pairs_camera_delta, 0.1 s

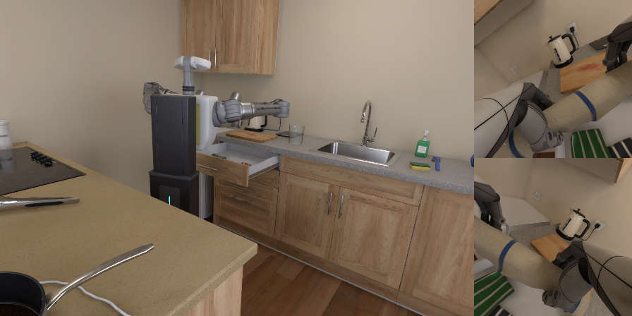R -25 -251 2084, -14 92 37, 28 -32 90, 31, tips 14 24 134, 25 72 136, 6 70 135, -11 71 132. L -193 -271 2132, 10 95 30, -29 32 -90, 30, tips 15 -27 134, 25 -73 135, 7 -72 135, -11 -73 132. Base. Camera 1400, 4 -96 -28

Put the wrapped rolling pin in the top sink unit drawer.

R: position x=+0 y=-1 z=-1 rotation rx=+0.0 ry=+0.0 rz=+0.0 grip=-15 thumb thumb_x=+1 thumb_y=+8 thumb_z=-1 index index_x=-1 index_y=-5 index_z=-1 middle middle_x=+0 middle_y=-1 middle_z=-1 ring ring_x=+0 ring_y=-1 ring_z=+0 | L: position x=+0 y=-1 z=-1 rotation rx=+0.0 ry=+0.1 rz=+0.1 grip=-15 thumb thumb_x=+2 thumb_y=-23 thumb_z=-6 index index_x=-1 index_y=+14 index_z=-4 middle middle_x=+0 middle_y=+7 middle_z=-3 ring ring_x=+0 ring_y=+4 ring_z=-1 | base forward=+2 left=+2 turn_left=-1.4
